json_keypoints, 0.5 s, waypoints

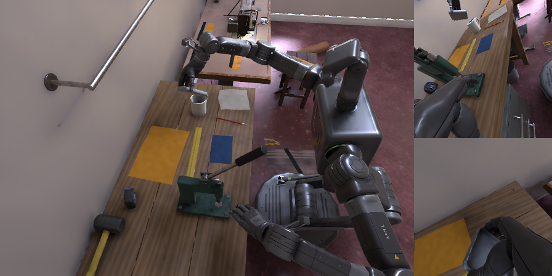R 681 -149 203, 8 74 -67, 66 -54 -51, 85, tips 15 -3 124, 21 97 125, 4 97 125, -12 97 122, -27 93 108. L 337 392 74, 0 0 -100, -61 79 0, 96, tips 15 31 112, 22 -124 112, 4 -124 113, -13 -125 110, -29 -120 89. Camera 432 693 932, 12 -61 -78, -99 -16 -2
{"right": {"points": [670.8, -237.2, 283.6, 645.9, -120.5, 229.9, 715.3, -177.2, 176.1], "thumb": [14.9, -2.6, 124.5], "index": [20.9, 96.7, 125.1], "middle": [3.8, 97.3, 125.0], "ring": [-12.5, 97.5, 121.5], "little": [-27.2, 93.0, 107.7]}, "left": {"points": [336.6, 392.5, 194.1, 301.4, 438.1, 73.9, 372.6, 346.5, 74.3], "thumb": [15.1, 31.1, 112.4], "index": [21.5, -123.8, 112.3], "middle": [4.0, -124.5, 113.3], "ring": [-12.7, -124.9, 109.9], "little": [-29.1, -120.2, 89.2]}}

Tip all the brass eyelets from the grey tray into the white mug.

{"right": {"points": [670.3, -256.2, 264.8, 649.8, -137.3, 222.0, 710.1, -179.2, 170.5], "thumb": [15.8, 25.1, 124.6], "index": [20.1, 80.1, 126.4], "middle": [3.9, 89.6, 125.0], "ring": [-12.3, 94.2, 121.9]}, "left": {"points": [336.6, 392.4, 194.1, 301.4, 438.0, 73.9, 372.6, 346.4, 74.3], "thumb": [15.1, 31.3, 112.3], "middle": [4.1, -123.6, 113.2], "ring": [-12.6, -124.9, 109.9], "little": [-28.9, -120.2, 89.1]}}
